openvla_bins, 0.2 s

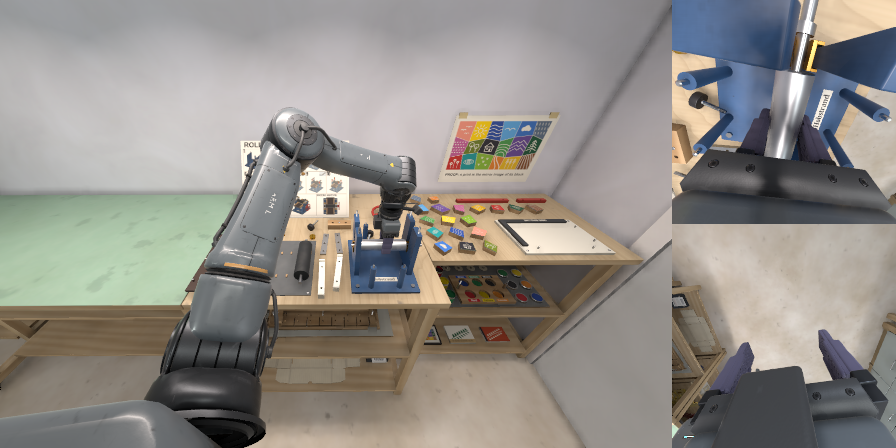R 298 504 -104, 0 80 59, 12 59 -80, 94. L 163 72 770, 0 80 59, 0 59 -80, 40. Base. Head 83 36. Camera 603, 0 -80 -59

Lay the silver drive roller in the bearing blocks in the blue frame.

128 128 128 128 128 128 255 128 128 128 128 128 128 145 128 128 128 128 128
